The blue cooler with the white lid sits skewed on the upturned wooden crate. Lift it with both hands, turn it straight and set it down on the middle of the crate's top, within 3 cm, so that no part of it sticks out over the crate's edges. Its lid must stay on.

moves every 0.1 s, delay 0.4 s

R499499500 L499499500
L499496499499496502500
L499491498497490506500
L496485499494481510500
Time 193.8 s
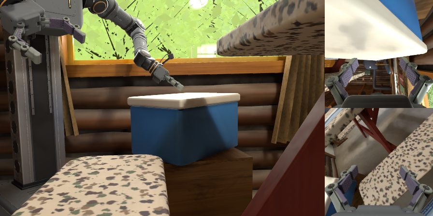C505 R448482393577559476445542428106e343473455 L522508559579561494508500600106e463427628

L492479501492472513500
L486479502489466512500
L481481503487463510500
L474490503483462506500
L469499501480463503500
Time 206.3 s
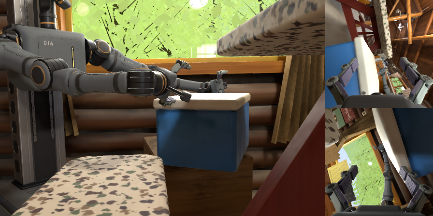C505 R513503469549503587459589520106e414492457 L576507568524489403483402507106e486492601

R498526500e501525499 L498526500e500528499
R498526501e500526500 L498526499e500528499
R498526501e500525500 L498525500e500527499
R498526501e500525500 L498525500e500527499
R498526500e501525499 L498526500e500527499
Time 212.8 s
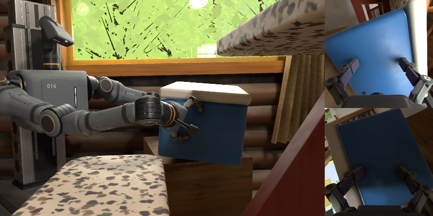C505 R524533467561526575453588507103e417528460 L557534563487502401479402500106e483525610

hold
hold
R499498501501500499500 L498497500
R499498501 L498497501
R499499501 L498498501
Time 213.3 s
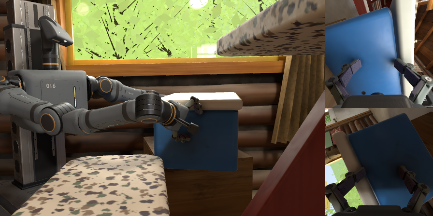C505 R525533466562529573453588505103e417527460 L554535563483505402478402499103e482523612

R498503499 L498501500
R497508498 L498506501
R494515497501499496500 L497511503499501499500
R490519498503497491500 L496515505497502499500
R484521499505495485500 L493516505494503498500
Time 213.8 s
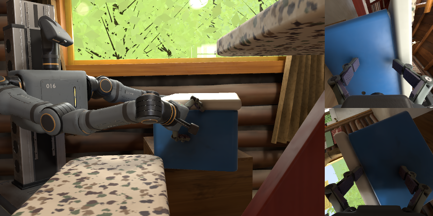C505 R525533466562528573453588506105e417527460 L554535564484504401479402500103e482524612

R481519501506494482500 L491516504493504498500
R481515505506493482500 L489512501493504498500
R484509509506494484500 L490507497494503498500
R490504512505495489500 L491503493496502498500
R496501513503497494500 L493500489
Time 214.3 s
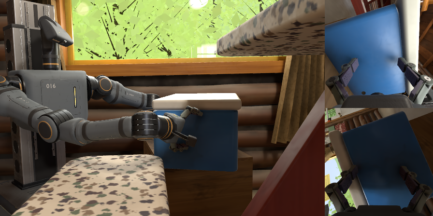C505 R522540466562518576464593508106e415532460 L553540565482499402478403505106e484528608

R500498514 L493498488
R502496516 L493496486
L494495487
R503493514503500498500 L495494488496501501500
hold
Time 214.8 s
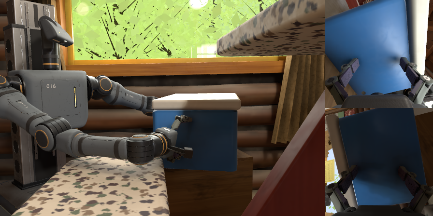C505 R517545468559503581480597511106e412539461 L550544565479494402476404511106e484532606

hold
hold
hold
R504493514 L495494488
R504493515 L494493486
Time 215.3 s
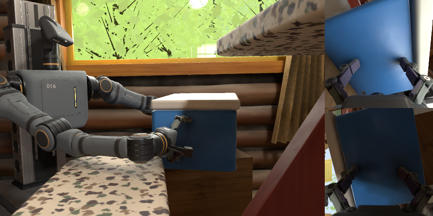C505 R517545469557505582479597509106e412539461 L550545563479496402475404509106e482531608

R505492516 L494492486
R505490516 L495490486
R505485516 L496487486
R506480516 L497482487
R507475517 L497478488
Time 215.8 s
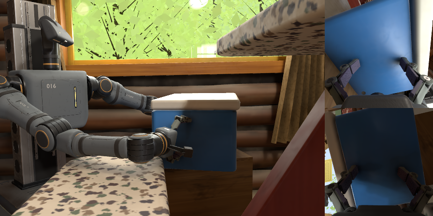C505 R517545469558505582479597509106e412539461 L550545563479497402475404509106e482531609

R509473517 L498475489
R509473518504500497500 L499475489
R509474518 L499476489
R508478518 L498480488
R507482517 L497484488
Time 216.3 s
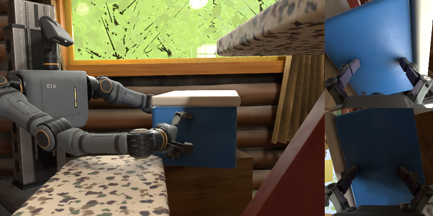C505 R517541469557505582479597509106e412539461 L550541563479497402475404508106e482529610

hold
hold
hold
hold
R507491516 L494493488495502501500
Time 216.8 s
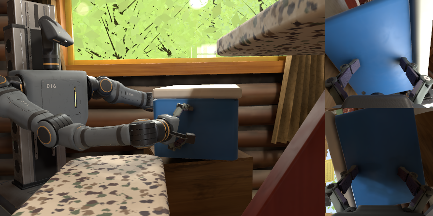C505 R518536469557505582479597509106e414536461 L551535564479497402475404508106e483526611

R510491515503503498500 L492493488496503500500
R513491513502505498500 L490493489497504500500
R516491511502507499500 L488493489498505500500
R519491509501508499500 L484493488499507500500
R522491506500510500500 L480494487500509499500
